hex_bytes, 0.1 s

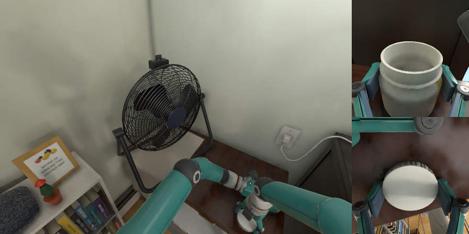R 287 685 249, 0 100 0, 54 0 -84, 75. L 424 648 314, 90 9 -43, -43 0 -90, 79. Camera 695, 0 57 82, 100 0 0

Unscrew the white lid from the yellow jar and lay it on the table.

800800800800800800000800800800800800800011
